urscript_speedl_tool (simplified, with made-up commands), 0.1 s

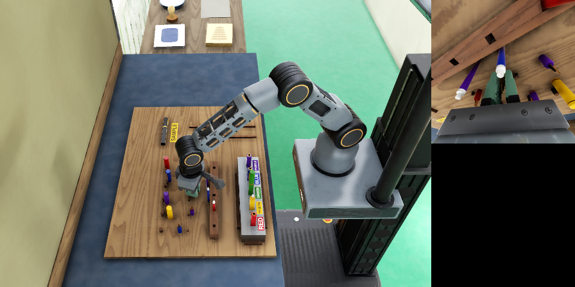R -85 1051 778, 0 100 1, -32 1 -95, 11. Base. Camera 1088, -1 73 68, 100 1 0

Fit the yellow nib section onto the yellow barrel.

speedl(in_tool([0.000, 0.000, -0.065, 0.00, 0.00, 0.00]), a=5)
rq_move(233)
set_base([0.000, 0.000, 0.00])
